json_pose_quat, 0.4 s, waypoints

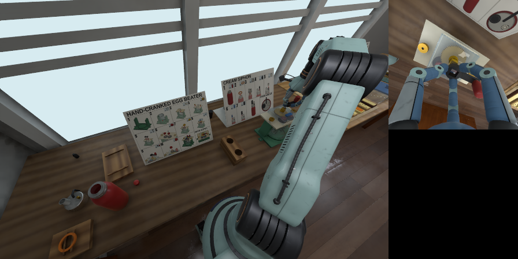R 331 -521 221, 0 1 -100, -2 -100 -1, 25, tips 0 -19 146, 18 11 146, -18 10 146. Base. Head -25 50. Camera 38 177 666, 58 -27 -76, -42 -91 0
{"arm": {"position": [0.331, -0.521, 0.221], "rotation": [0.004, -1.000, 0.009, -0.001], "gripper": 0.025, "thumb": [0.000, -0.019, 0.146], "index": [0.018, 0.011, 0.146], "middle": [-0.018, 0.010, 0.146]}, "base": [0.000, 0.000, 0.000], "head": [-0.437, 0.871]}

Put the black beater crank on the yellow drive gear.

{"arm": {"position": [0.335, -0.519, 0.215], "rotation": [0.000, -1.000, 0.002, 0.000], "gripper": 0.010, "thumb": [0.000, -0.005, 0.139], "index": [-0.001, -0.001, 0.135], "middle": [0.000, 0.000, 0.136]}, "head": [-0.435, 0.872]}
